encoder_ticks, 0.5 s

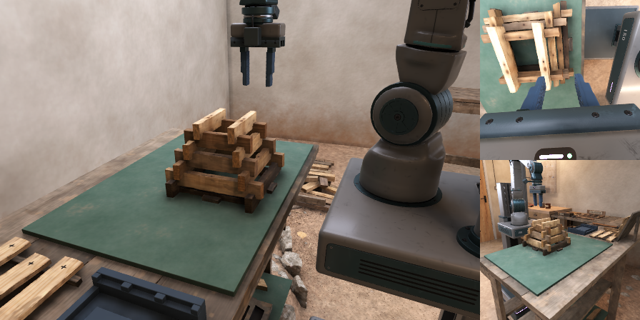R joints 20 -7 14 124 2 63 79, 381 -25 292, 0 1 -100, -100 -7 0, 44. Torso joints 529. Base. Camera 88 676 423, 40 -83 -40, -90 -43 -2
2275,1970,2205,3457,2076,2763,2943,44,529,0,0,2048

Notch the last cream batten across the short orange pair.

2275,1961,2203,3464,2078,2769,2941,44,529,0,0,2048
